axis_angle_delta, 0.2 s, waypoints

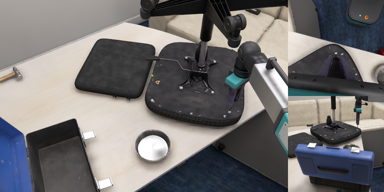R 683 -280 147, 0 0 -100, -11 99 0, 32. Camera 239 413 1070, 56 -33 -76, -54 -84 -3

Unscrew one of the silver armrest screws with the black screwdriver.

position: 0.1 0.0 0.0; rotation: 0.00 0.00 -1.00 23.0; gripper: 0.0
